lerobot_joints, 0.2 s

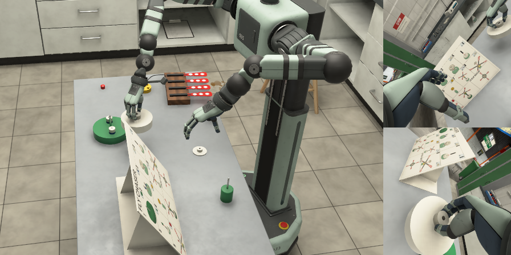R joints 103 20 46 91 20 9 -56, 557 -50 157, -1 0 -100, 79 61 -1, 23, tips 12 19 105, 21 56 106, 5 53 105, -9 35 47. L joints 153 70 30 120 49 2 -60, 469 322 322, 1 0 -100, -97 26 0, 81, tips 13 10 103, 18 -89 104, 3 -89 105, -11 -90 102. Torso joints 814. Base. Camera 1064 1405 1292, -36 -70 -61, -90 43 4
{"right_j1.pos": 102.7, "right_j2.pos": 19.8, "right_j3.pos": 46.1, "right_j4.pos": 91.1, "right_j5.pos": 19.6, "right_j6.pos": 9.5, "right_j7.pos": -56.5, "right_grip.pos": 28, "right_thumb_x.pos": 12.3, "right_thumb_y.pos": 19.2, "right_thumb_z.pos": 104.6, "right_index_x.pos": 20.5, "right_index_y.pos": 55.6, "right_index_z.pos": 105.7, "right_middle_x.pos": 4.6, "right_middle_y.pos": 53.3, "right_middle_z.pos": 104.8, "right_ring_x.pos": -8.6, "right_ring_y.pos": 35.4, "right_ring_z.pos": 47.3, "left_j1.pos": 153.5, "left_j2.pos": 70.3, "left_j3.pos": 29.9, "left_j4.pos": 120.1, "left_j5.pos": 49.5, "left_j6.pos": 2.0, "left_j7.pos": -60.4, "left_grip.pos": 100, "left_thumb_x.pos": 12.6, "left_thumb_y.pos": 10.3, "left_thumb_z.pos": 103.3, "left_index_x.pos": 17.7, "left_index_y.pos": -89.0, "left_index_z.pos": 104.3, "left_middle_x.pos": 3.4, "left_middle_y.pos": -89.5, "left_middle_z.pos": 105.3, "left_ring_x.pos": -10.6, "left_ring_y.pos": -90.1, "left_ring_z.pos": 102.1, "t1.pos": 814.2, "forward.pos": 0.0, "left.pos": 0.0, "turn_left.pos": 0.0}

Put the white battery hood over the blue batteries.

{"right_j1.pos": 103.7, "right_j2.pos": 23.2, "right_j3.pos": 45.2, "right_j4.pos": 88.6, "right_j5.pos": 21.8, "right_j6.pos": 9.7, "right_j7.pos": -52.1, "right_grip.pos": 10, "right_thumb_x.pos": 13.6, "right_thumb_y.pos": 31.6, "right_thumb_z.pos": 101.7, "right_index_x.pos": 19.1, "right_index_y.pos": 47.6, "right_index_z.pos": 103.6, "right_middle_x.pos": 5.0, "right_middle_y.pos": 49.6, "right_middle_z.pos": 103.6, "right_ring_x.pos": -8.6, "right_ring_y.pos": 35.5, "right_ring_z.pos": 47.2, "left_j1.pos": 153.5, "left_j2.pos": 70.4, "left_j3.pos": 29.8, "left_j4.pos": 120.1, "left_j5.pos": 49.5, "left_j6.pos": 2.0, "left_j7.pos": -60.4, "left_grip.pos": 100, "left_thumb_x.pos": 12.6, "left_thumb_y.pos": 10.3, "left_thumb_z.pos": 103.3, "left_index_x.pos": 17.7, "left_index_y.pos": -89.0, "left_index_z.pos": 104.3, "left_middle_x.pos": 3.4, "left_middle_y.pos": -89.5, "left_middle_z.pos": 105.3, "left_ring_x.pos": -10.6, "left_ring_y.pos": -90.1, "left_ring_z.pos": 102.1, "t1.pos": 814.3, "forward.pos": -0.1, "left.pos": 0.0, "turn_left.pos": 0.0}
